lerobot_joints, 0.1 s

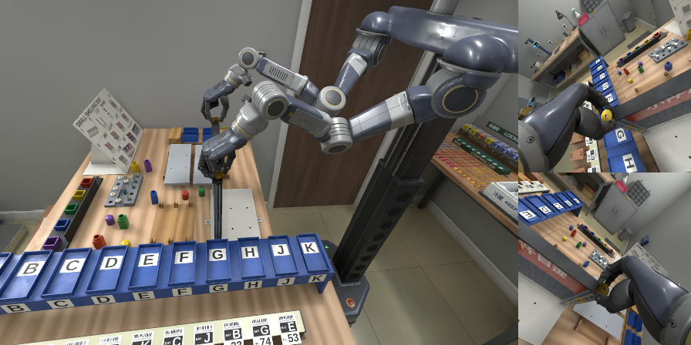R joints -40 64 62 74 -39 -73 -28, 646 -126 1189, 0 0 -100, 100 10 0, 19, tips 16 28 124, 24 60 126, 5 64 125, -10 43 56, -22 42 51. L joints -26 53 41 76 -27 -80 -13, 646 192 1189, 0 0 -100, -100 -9 0, 19, tips 21 -29 124, 24 -62 125, 6 -63 125, -10 -43 56, -22 -42 51. Torso joints 821. Base. Camera 657 729 1610, -18 -77 -61, -98 15 10
{"right_j1.pos": -39.8, "right_j2.pos": 64.0, "right_j3.pos": 62.0, "right_j4.pos": 74.1, "right_j5.pos": -38.6, "right_j6.pos": -73.3, "right_j7.pos": -28.3, "right_grip.pos": 20, "right_thumb_x.pos": 16.1, "right_thumb_y.pos": 28.4, "right_thumb_z.pos": 124.1, "right_index_x.pos": 24.2, "right_index_y.pos": 60.3, "right_index_z.pos": 125.5, "right_middle_x.pos": 5.3, "right_middle_y.pos": 64.3, "right_middle_z.pos": 125.5, "right_ring_x.pos": -9.8, "right_ring_y.pos": 42.9, "right_ring_z.pos": 55.8, "right_little_x.pos": -21.7, "right_little_y.pos": 41.8, "right_little_z.pos": 51.2, "left_j1.pos": -25.9, "left_j2.pos": 53.5, "left_j3.pos": 41.3, "left_j4.pos": 76.0, "left_j5.pos": -27.5, "left_j6.pos": -79.8, "left_j7.pos": -12.9, "left_grip.pos": 20, "left_thumb_x.pos": 20.9, "left_thumb_y.pos": -28.7, "left_thumb_z.pos": 124.2, "left_index_x.pos": 24.4, "left_index_y.pos": -62.3, "left_index_z.pos": 125.4, "left_middle_x.pos": 6.3, "left_middle_y.pos": -62.7, "left_middle_z.pos": 125.1, "left_ring_x.pos": -10.0, "left_ring_y.pos": -43.3, "left_ring_z.pos": 55.6, "left_little_x.pos": -21.9, "left_little_y.pos": -41.7, "left_little_z.pos": 50.6, "t1.pos": 821.1, "forward.pos": 0.0, "left.pos": 0.0, "turn_left.pos": 0.0}

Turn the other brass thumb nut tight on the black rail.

{"right_j1.pos": -39.7, "right_j2.pos": 64.0, "right_j3.pos": 62.0, "right_j4.pos": 74.1, "right_j5.pos": -38.8, "right_j6.pos": -73.4, "right_j7.pos": -28.3, "right_grip.pos": 23, "right_thumb_x.pos": 14.5, "right_thumb_y.pos": 25.8, "right_thumb_z.pos": 124.1, "right_index_x.pos": 23.2, "right_index_y.pos": 62.9, "right_index_z.pos": 125.6, "right_middle_x.pos": 5.3, "right_middle_y.pos": 66.9, "right_middle_z.pos": 125.5, "right_ring_x.pos": -9.9, "right_ring_y.pos": 43.2, "right_ring_z.pos": 55.7, "right_little_x.pos": -21.0, "right_little_y.pos": 41.1, "right_little_z.pos": 51.8, "left_j1.pos": -25.8, "left_j2.pos": 53.6, "left_j3.pos": 41.2, "left_j4.pos": 75.8, "left_j5.pos": -27.5, "left_j6.pos": -79.9, "left_j7.pos": -12.9, "left_grip.pos": 23, "left_thumb_x.pos": 20.4, "left_thumb_y.pos": -26.6, "left_thumb_z.pos": 124.2, "left_index_x.pos": 24.4, "left_index_y.pos": -64.8, "left_index_z.pos": 125.4, "left_middle_x.pos": 6.3, "left_middle_y.pos": -65.2, "left_middle_z.pos": 125.1, "left_ring_x.pos": -10.1, "left_ring_y.pos": -43.5, "left_ring_z.pos": 55.5, "left_little_x.pos": -21.5, "left_little_y.pos": -41.7, "left_little_z.pos": 50.5, "t1.pos": 821.1, "forward.pos": 0.0, "left.pos": 0.0, "turn_left.pos": 0.0}
